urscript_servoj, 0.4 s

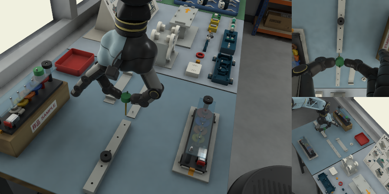R joints -8 35 9 100 -8 44 25, 726 172 107, 3 0 -100, 100 -6 3, 21, tips 0 -25 157, 30 111 168, 0 19 160, -30 111 168. Torso joints 434. Camera 595 589 502, 15 -74 -66, -96 -26 8
servoj([-0.1434, 0.6142, 0.1527, 1.7448, -0.1431, 0.7600, 0.4305])
rq_move(220)
set_thumb([0.000, -0.025, 0.157])
set_index([0.030, 0.111, 0.168])
set_middle([0.000, 0.019, 0.160])
set_ring([-0.030, 0.111, 0.168])
set_torso([0.434])

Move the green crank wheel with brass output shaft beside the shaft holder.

servoj([-0.1459, 0.6292, 0.1477, 1.7544, -0.1481, 0.7243, 0.4342])
rq_move(245)
set_thumb([0.000, -0.023, 0.157])
set_middle([0.000, 0.017, 0.159])
set_ring([-0.030, 0.110, 0.168])
